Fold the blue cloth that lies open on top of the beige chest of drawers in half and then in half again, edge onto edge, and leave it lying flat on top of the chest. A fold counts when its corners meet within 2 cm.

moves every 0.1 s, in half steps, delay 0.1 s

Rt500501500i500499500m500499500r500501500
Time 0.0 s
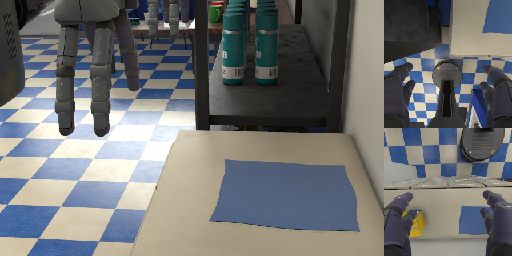C522 R468556418500600500512500599151t522413676i522587676m478587676r478413676e369528412 L485553543500600500488500401152t522588676i522412676m478412676r478588676e448504641

R506500505t500509500i500491500m500491500r500509500
R517502515t500512500i500488500m500488500r500512500e514496503
R526506521t500511500i500489500m500489500r500511500e524496503
R531510524500502500500t500507499i500490499m500490499r500510499e525492505
R535510529t500505500i500489500m500489500r500511500e526488506
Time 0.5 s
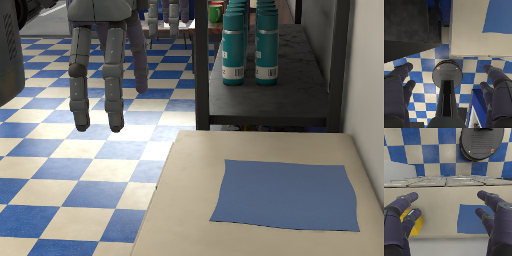C522 R473557422500600500512500599126t522427676i522572676m478572676r478428676e374527413 L485553542500600500488500401152t522588676i522412676m478412676r478588676e448504640

R537512533t500505500i500489500m500489500r500511500
R541514535t500507500i500488500m500488500r500512500
R544516535t500508500i500489500m500489500r500511500
R548520537t500508500i500489500m500489500r500511500
R550522541502502499500t500508500i500488500m500488500r500512500
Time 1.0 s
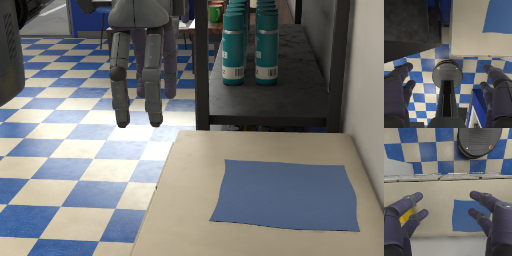C522 R485561432499600500513500599098t522438676i522555676m478555676r478445676e384522416 L485553542500600500488500401152t522588676i522412676m478412676r478588676e448504640

R552522544t500509500i500488500m500488500r500512500
R553524546499502498500t500509500i500488500m500488500r500512500
R556526546t500509500i500495500m500495500r500505500
R556528546t500510500i500495500m500495500r500505500
R556530546t500512500
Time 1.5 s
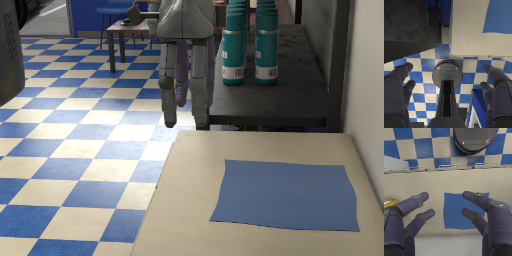C522 R500568444499600500514501599070t522452676i522541676m478541676r478459676e398517423 L485553543500600500488500401152t522588676i522412676m478412676r478588676e448504640

R559532547t500503500i500493499m500493499r500507499e552488532
R559532547501502497500t500511498i500481496m500481496r500519496
R557530548t500504499i500495499m500495499r500505499
R556532546t500502500i500506501m500506501r500494501
R555532545
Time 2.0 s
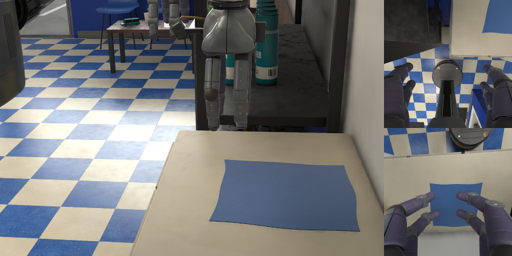C522 R516577458500600500515500599050t522463675i522532675m478532675r478468675e414516433 L485553543500600500488500401152t522588676i522412676m478412676r478588676e448504640

R554532543
R554532543502502499500
R550532541
R546532539
R544530535499502498500
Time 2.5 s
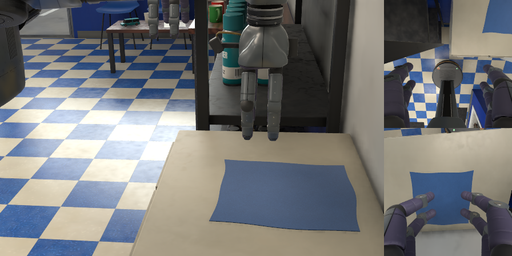C522 R531586469499600501516500599058t522461676i522538676m478538676r478462676e428520445 L485553543500600500488500401152t522588676i522412676m478412676r478588676e448504640

R543528534
R539526532
R535526529
R530524526
R525522522
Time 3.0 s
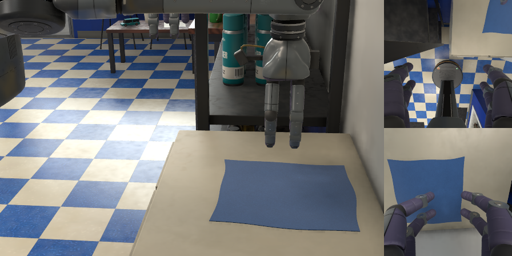C522 R541594477499600500517500599058t522461676i522538676m478538676r478462676e438526456 L485553543500600500488500401152t522588676i522412676m478412676r478588676e448504640

R517516515
hold
hold
hold
hold
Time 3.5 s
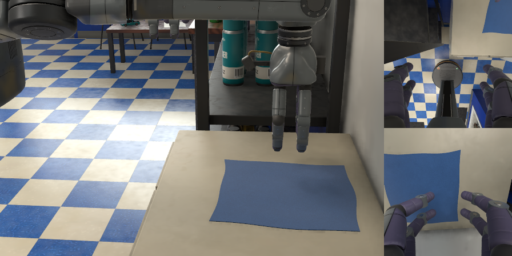C522 R543596479500600500517500599058t522461676i522538676m478538676r478462676e440528459 L485553542500600500488500401152t522588676i522412676m478412676r478588676e448504640

R500500500500502500500
R501504502
R496524505500502500500
R492542506
R492546503500502500500
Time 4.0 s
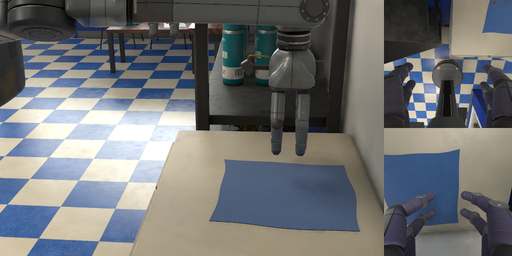C522 R543601480500600500518500598058t522461676i522538676m478538676r478461676e439529457 L485553543500600500488500401152t522588676i522412676m478412676r478588676e448504640

R497544502
R498540504
R499534503
R500524500
R499516498
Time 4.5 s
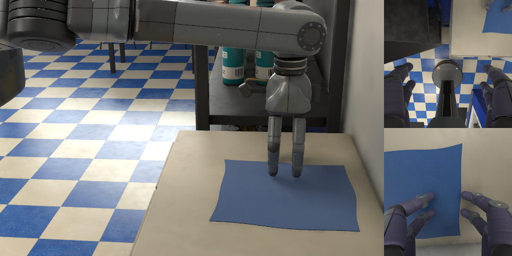C522 R542611481499600500519500598058t522461676i522538676m478538676r478461676e440533457 L485553543500600500488500401152t522588676i522412676m478412676r478588676e448504640

hold
R500504500
hold
Ri500501500m500501500r500499500
Rt500504500i500495500m500495500r500504500
R500502500
Rt500504500
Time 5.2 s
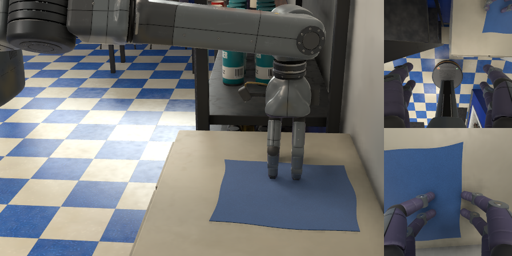C522 R542611481500600500519500598052t522464676i522536676m478536676r478463676e440533456 L485553543500600500488500401152t522588676i522412676m478412676r478588676e448504640

Rt500504500i500495500m500495500r500504500
Rt500504500i500495500r500504500
Rt500504500m500495500r500504500
Rt500504500i500495500m500496500r500504500
Rt500504500m500496500r500504500
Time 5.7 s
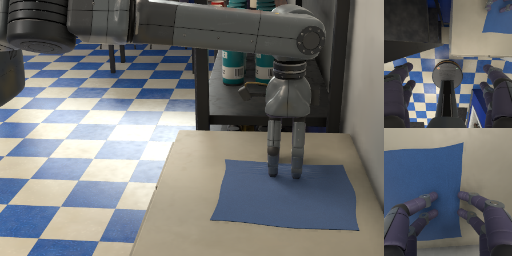C522 R542611481500600500519500598040t522470676i522530676m478530676r478468676e440533456 L485553543500600500488500401152t522588676i522412676m478412676r478588676e448504640

Rt500504500i500496500m500496500r500504500
Rt500504500i500495500m500496500r500504500
Rt500504500m500496500r500504500
Rt500504500i500496500m500496500r500504500
Rt500504500i500496500m500496500r500504500
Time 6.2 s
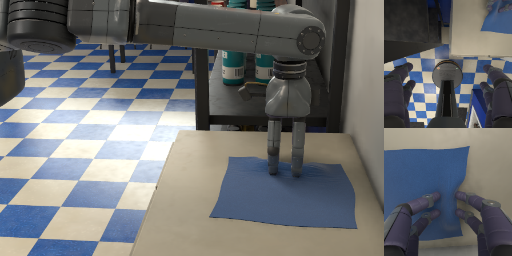C522 R542611481500600500519500598028t522476676i522524676m478524676r478473675e440533456 L485553543500600500488500401152t522588676i522412676m478412676r478588676e448504640

Rt500504500i500496500m500496500r500504500
Rt500504500i500496500m500496500r500504500
Rt500504500i500496500m500496500r500504500
Rt500504500i500496500m500496500r500504500
Rt500504500i500496500m500496500r500504500
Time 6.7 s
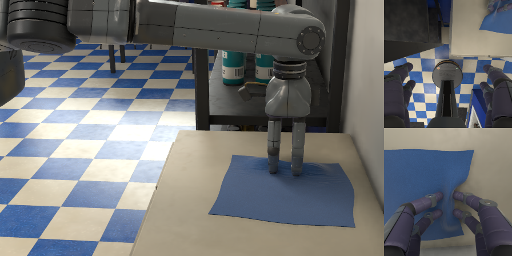C522 R542611481500600500519500598016t522483676i522518675m478519675r478478676e440533456 L485553543500600500488500401152t522588676i522412676m478412676r478588676e448504640

Rt500504500i500496500m500496500r500504500
Rt500504500i500496500m500496500r500504500
Rt500504500i500496500m500496500r500504500
Rt500504500i500496500m500496500r500504500
Rt500504500i500496500m500496500r500504500
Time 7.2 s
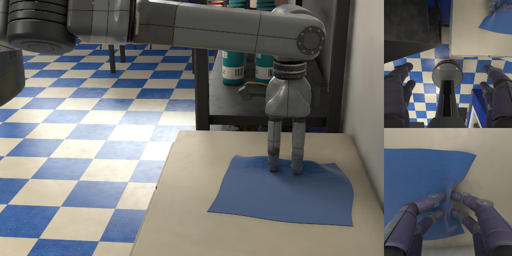C522 R542611480500600500519500598005t522489676i522512676m478513676r478484675e440533456 L485553543500600500488500401152t522588676i522412676m478412676r478588676e448504640

Rt500504500i500496500m500496500r500504500
Rt500505500i500496500m500496500r500504500
Rt500505500i500495500m500496500r500504500
Rt500506499i500494499m500496500r500504500
Rt500501499i500498499m500495500r500505500
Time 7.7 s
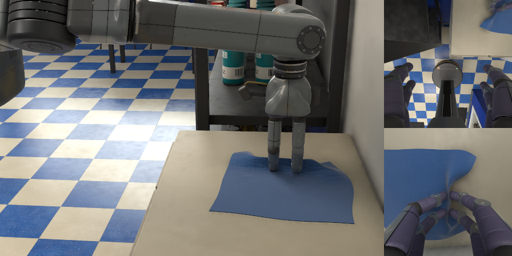C522 R542611480500600500519500598001t522491677i522511677m478509676r478488676e440533457 L485553543500600500488500401152t522588676i522412676m478412676r478588676e448504640

R498500501m500494500r500506500
R498482501m500493499r500507499e496484501
R500466500t500508497i500490496m500491495r500509496
R500472500t500516493i500479490m500480488r500520489 L498498501
Rt500523489i500469484m500470482r500530483
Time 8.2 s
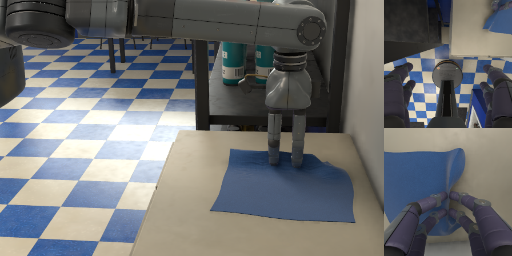C522 R542606481500600500519500598000t522492676i522511676m478508677r478489677e439530457 L485553543500600500488500401152t522588676i522412676m478412676r478588676e448504640

Rt500523488i500468482m500468481r500531482
hold
Rm500469482
hold
hold
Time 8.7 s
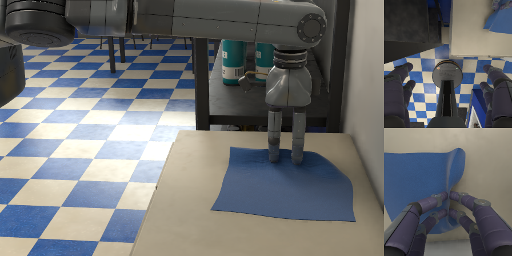C522 R542606481500600500519500598000t522492676i522510676m478508676r478490676e439530457 L485553543500600500488500401152t522588676i522412676m478412676r478588676e448504640

hold
hold
hold
hold
R496478481509494496500
R493458459518490495500
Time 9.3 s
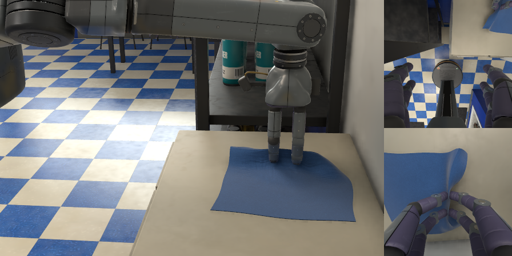C522 R542605480501600503517497599000t522492676i522510676m478508676r478490676e438530455 L486553543500600500488500401152t522588676i522412676m478412676r478588676e448504640

R488458440525492495500
R486472434528496495500
R487488429527500493500
R488502430525500495500
R487522436527500496500
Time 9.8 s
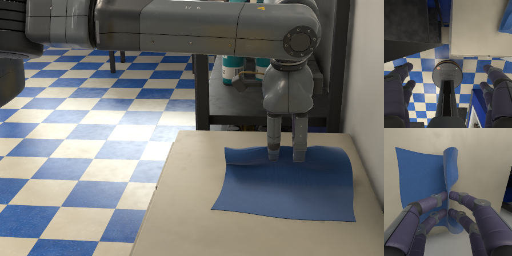C522 R539598462506596527513473595000t522492676i522510676m478508676r478489676e429534440 L485553543500600500488500401152t522588676i522412676m478412676r478588676e448504641

R488534440527500496500
R491540448524500496500
R493538459518502495500
R494530470512502496500
R495516479506500498500
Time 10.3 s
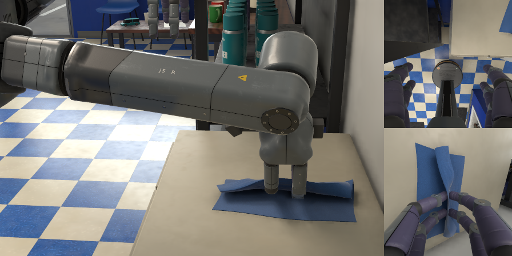C522 R537608450509589545512454588000t522492676i522510676m478508676r478489676e425544435 L485553542500600500488500401152t522588676i522412676m478412676r478588676e448504641

R498506490
hold
R500500500
hold
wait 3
R500490500
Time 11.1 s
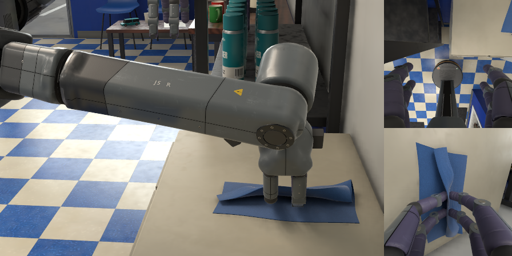C522 R536608448510588546511454588000t522492676i522510676m478508676r478489676e425545435 L485553543500600500488500401152t522588676i522412676m478412676r478588676e448504640

R499480498
R499474498
R499474498
R499484498
hold
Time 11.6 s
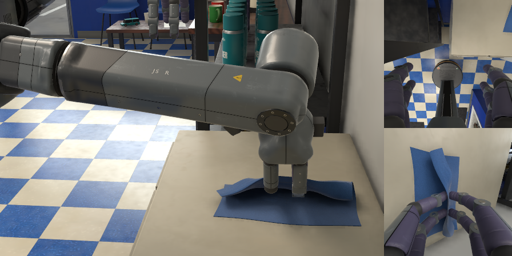C522 R536603448510588546511454588000t522492676i522510676m478508676r478489676e425543435 L485553543500600500488500401152t522588676i522412676m478412676r478588676e448504640

hold
hold
hold
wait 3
R499498498t500522488i500469483r500530483
R499496496t500509493i500483490m500484490r500517490
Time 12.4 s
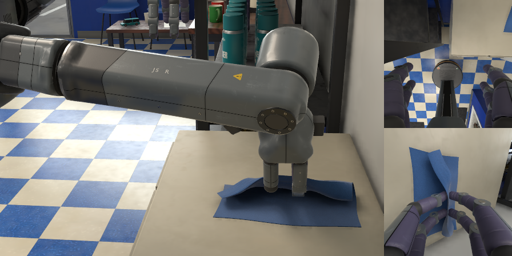C522 R536603448510588546511454588000t522492676i522510676m478508676r478489676e425543435 L485553543500600500488500401152t522588676i522412676m478412676r478588676e448504641

R500492493497500499500t500485499i500510498m500511498r500490498
R498486490493500500500t500474500i500529500m500531500r500472500
R495478486487498502500t500471501i500534502m500535501r500467501
R497470485481496504500t500479500i500524501m500525501r500477501
R498466490477492502500t500491500i500510500m500510500r500491500
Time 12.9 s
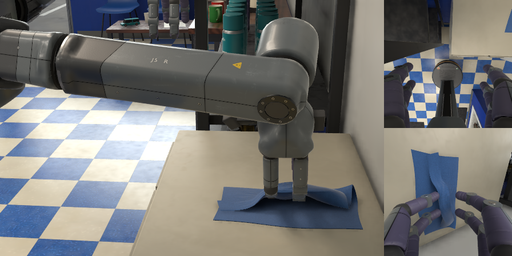C522 R536600444508592539511460591054t522464676i522537676m478537676r478463676e425539435 L485553542500600500488500401152t522588676i522412676m478412676r478588676e448504640

R497468492475488503500i500502500m500502500
R496474498477484502500
R496480505478482500500
R497482509480476499500e504470512
R495484511482472498500e505468511
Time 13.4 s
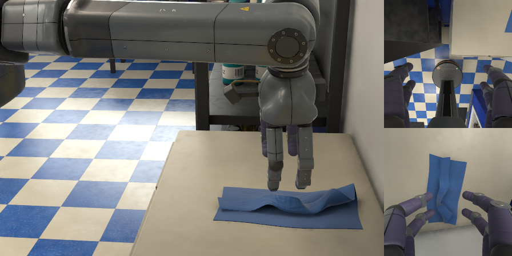C522 R535593443504598519498481598064t522459676i522542676m478542676r478458676e426531438 L485553543500600500488500401152t522588676i522412676m478412676r478588676e448504640

R495488511486474500500e498480508
R496492508490478500500
R496494508493480500500
R496496505493482500500
R494496509492476498500
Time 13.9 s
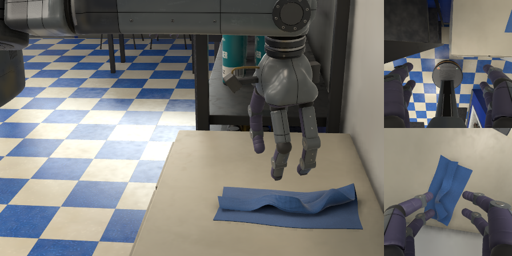C522 R533590445501600509475492597064t522459676i522542676m478542676r478458676e426527440 L485553543500600500488500401152t522588676i522412676m478412676r478588676e448504641

R492494513493468497500
R491496511497466499500
R490500510498466501500
R488502508498466501500
R488500511499466498500
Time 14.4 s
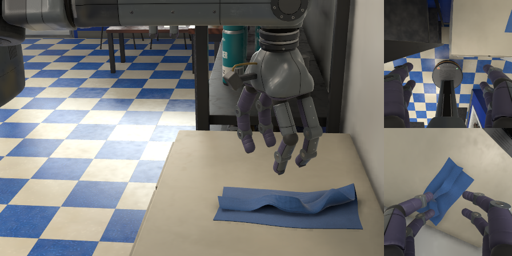C522 R531590448500600505447496585064t522459676i522542676m478542676r478458676e425526438 L485553543500600500488500401152t522588676i522412676m478412676r478588676e448504641

R486498512499468498500
R485498510497466499500
R485498510498466501500
R482498510498466501500
R482500510497464499500
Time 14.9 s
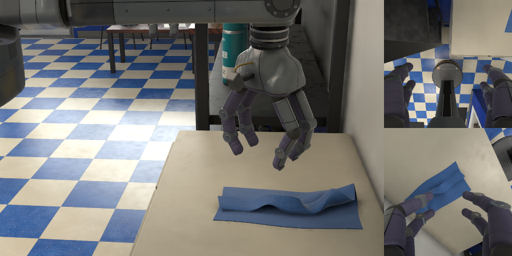C522 R527589450500600503423498563064t522459676i522542676m478542676r478458676e422525436 L485553543500600500488500401152t522588676i522412676m478412676r478588676e448504641

R482500510499464498500
R479500512500464500500
R478500510497464499500
R479500512497464499500e486492490
R481498511498466501500e484492491
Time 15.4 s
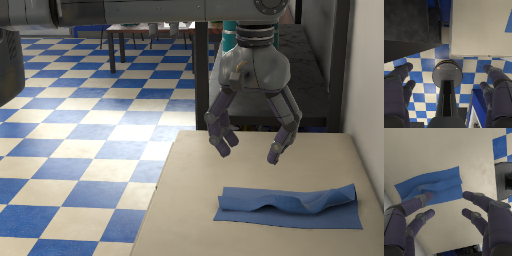C522 R522590453500600501405500533064t522459676i522542676m478542676r478458676e417524432 L485553543500600500488500401152t522588676i522412676m478412676r478588676e448504641

R487498506500480500500e491496494
R495500503500494500500
R500500500
hold
R503500501t500504500i500496500m500496500r500504500
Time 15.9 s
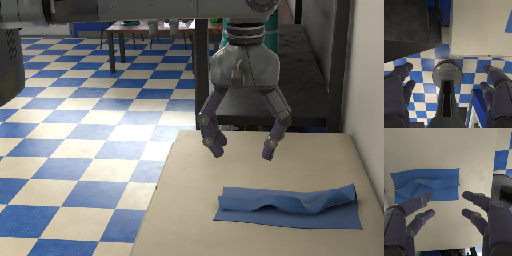C522 R520589454500600500402500520064t522459676i522542676m478542676r478458676e416524431 L485553543500600500488500401152t522588676i522412676m478412676r478588676e448504641

R517500500509500499500t500512500i500488500m500488500r500512500
R533502502518498497500t500512500i500488500m500488500r500512500
R539506500521498495500t500512500i500488500m500488500r500512500
R539508500521498495500t500512500i500488500m500488500r500512500
R533510499518498495500t500512500i500488500m500488500r500512500
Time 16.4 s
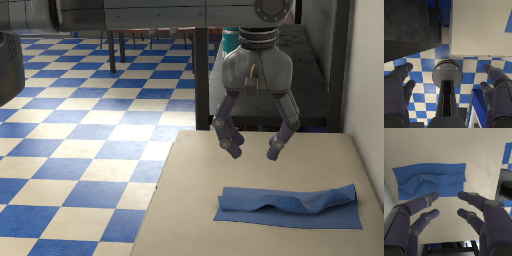C522 R527590455502599513402499519035t522474676i522528676m478528676r478472676e421528434 L485553543500600500488500401152t522588676i522412676m478412676r478588676e448504641

R530510501517498496500t500511500i500488500m500488500r500512500
R529512500515498497500t500505500i500495500m500495500r500505500
R527514501512498496500t500503500i500495500m500495500r500505500
R524516500512500496500t500505499i500494498m500494498r500507498
R522516500510500498500t500501500i500498500m500497500r500502500
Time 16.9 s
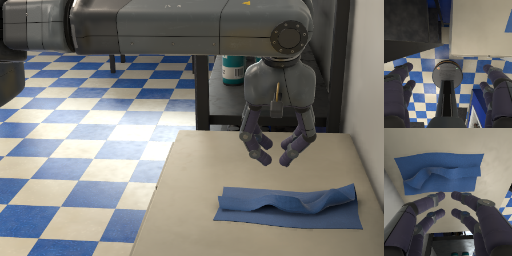C522 R535594455504596527401499517010t522486676i522515676m478515676r478485676e427535438 L485553543500600500488500401152t522588676i522412676m478412676r478588676e448504641

R519518499508500497500
R516518499505500497500i500501501m500501501
R512518499503500498500
R510518500503500498500
R509524499502500499500
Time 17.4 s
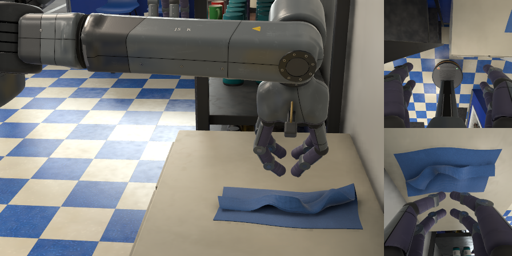C522 R540599455506594533401500517008t522487676i522514676m478513676r478486676e430539441 L485553543500600500488500401152t522588676i522412676m478412676r478588676e448504641

R507526495
R503528498
R502528499
R502524499
R500518500
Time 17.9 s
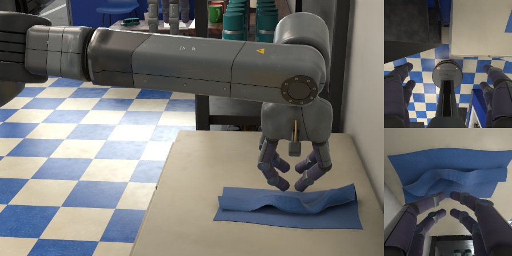C522 R541606455506594534401500517008t522487676i522514676m478513676r478486676e431543442 L485553543500600500488500401152t522588676i522412676m478412676r478588676e448504641

R500510500
hold
hold
hold
hold
R500502490
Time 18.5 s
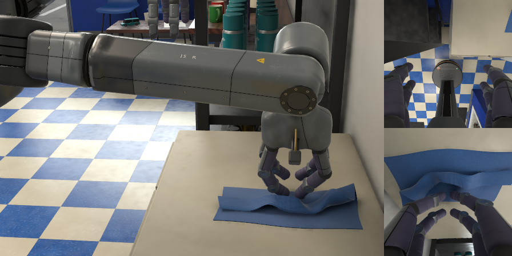C522 R541608454506594534401500517008t522487676i522514676m478513676r478486676e431543442 L485553543500600500488500401152t522588676i522412676m478412676r478588676e448504641

R499504481
R498504477
R497500475
R497496478
R498492480
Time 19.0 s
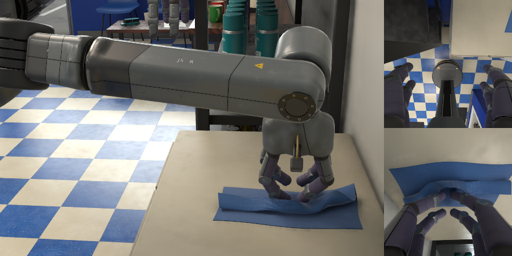C522 R541608448506594534401500517008t522487676i522514676m478513676r478486676e432544442 L485553543500600500488500401152t522588676i522412676m478412676r478588676e448504641

R496492481
R495492479
R496494473
R496498473
R495504475
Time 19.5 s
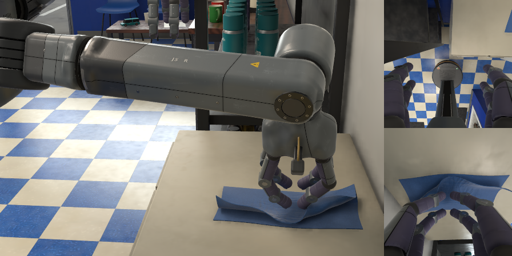C522 R540607442506594534401500517008t522487676i522514676m478513676r478486676e432545442 L485553543500600500488500401152t522588676i522412676m478412676r478588676e448504641

R494506477
hold
R499500496
hold
hold
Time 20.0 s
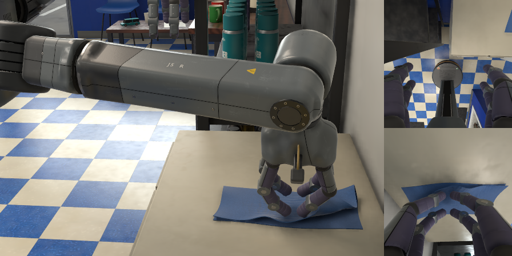C522 R539607439506594534401500517008t522487676i522514676m478513676r478486676e432546442 L485553543500600500488500401152t522588676i522412676m478412676r478588676e448504641

hold
hold
hold
R494484502496500501500t500496500i500504500m500504500r500496500
R489468505491502501500t500489500i500511500m500511500r500489500
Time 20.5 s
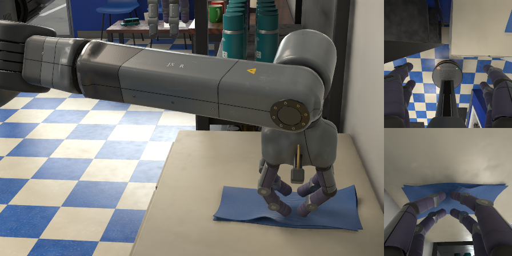C522 R539606439506594532401500517010t522486676i522514676m478514676r478486676e431544442 L486553543500600500488500401152t522588676i522412676m478412676r478588676e448504641

R475466510487502502500
R458474517483500504500e455452460
R445480523479500505500e449452458
R441488527476500504500e449458462
R436502527476500504500
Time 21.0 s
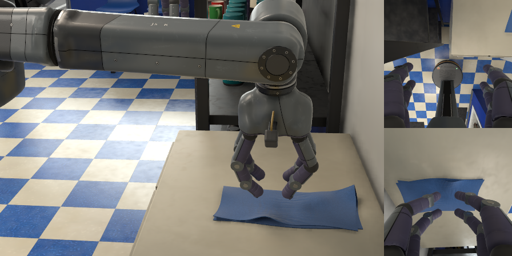C522 R527600443504599515402501518030t522476676i522525676m478524676r478476676e419533431 L485553543500600500488500401152t522588676i522412676m478412676r478588676e448504641

R436516527477500506500
R444528524483498507500
R455534519489498505500
R472536509494500502500
R486534505
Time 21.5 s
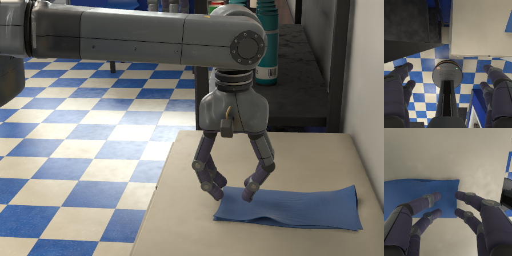C522 R514607448501600500402501518030t522476676i522525676m478524676r478475676e410530425 L485553543500600500488500401152t522588676i522412676m478412676r478588676e448504640

R494528502499500503500
R498516501
R501508502
Rt500499500
hold
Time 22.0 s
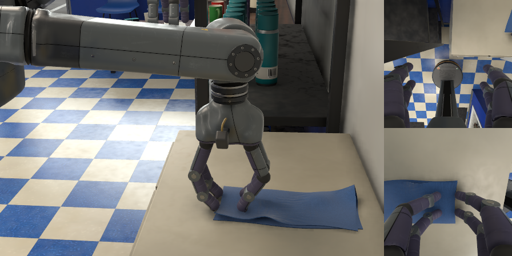C522 R513611448500600499402501518029t522476675i522525676m478524676r478476676e410531425 L485553543500600500488500401152t522588676i522412676m478412676r478588676e448504641

hold
R488504501t500498501
R475502503501498502500
R463502503501496502500r500499501
R453504503
R446504503501496502500
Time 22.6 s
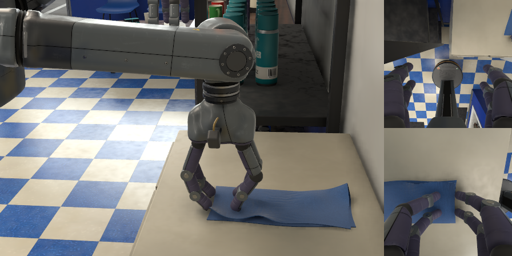C522 R507611449501600500401501516031t522475676i522525676m478524676r478475676e404532421 L485553543500600500488500401152t522588676i522412676m478412676r478588676e448504641

R440504505
R439504506501496502500e450506476
R440504505499496503500t500501500e452504480
R445504504499496503500r500501500
R449504504
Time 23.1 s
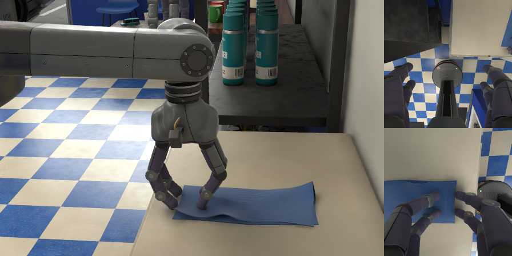C522 R492611450501600499401501513031t522475676i522525676m478524676r478474676e391534415 L485553543500600500488500401152t522588676i522412676m478412676r478588676e448504641

R459504504502498503500r500501499
R468504503501498502500
R474506501498498490500
R474510501497500478500
R472512502498500470500
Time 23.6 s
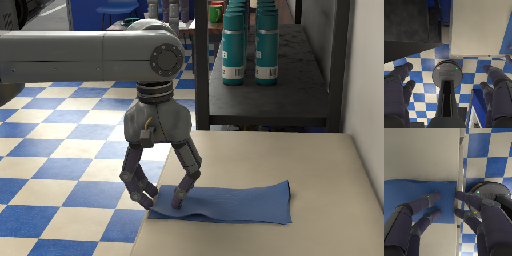C522 R483611451508600499401508511029t522475676i522523675m478522675r478476676e378539411 L486553543500600500488500401152t522588676i522412676m478412676r478588676e448504641

R474516501498500465500m500504501
R477518502495500465500i500505502m500508503
R481518501495500465500m500513505
R487512502497500463500m500504502
R487512502498500465500i500500499m500499500e411558513
